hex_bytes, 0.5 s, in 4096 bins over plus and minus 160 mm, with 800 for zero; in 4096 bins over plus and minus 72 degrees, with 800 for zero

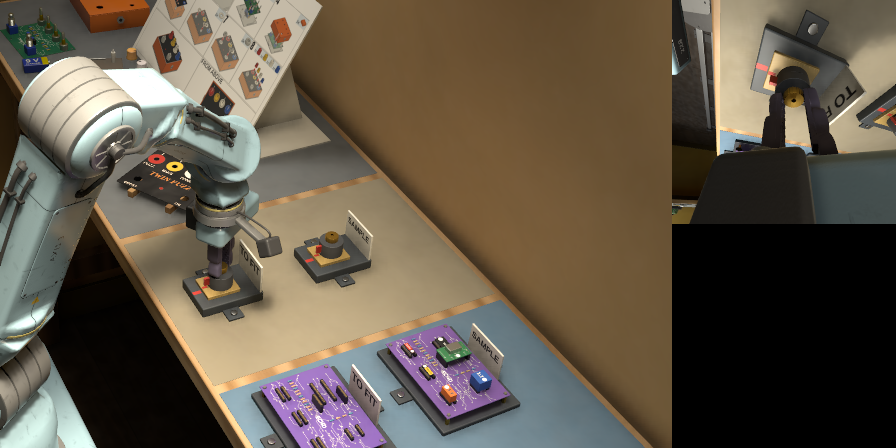R -76 996 1201, 0 100 0, 44 0 90, 18. Camera 1057, 5 60 80, 100 -9 0

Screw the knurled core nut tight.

86083A80180C7FFE72FFF
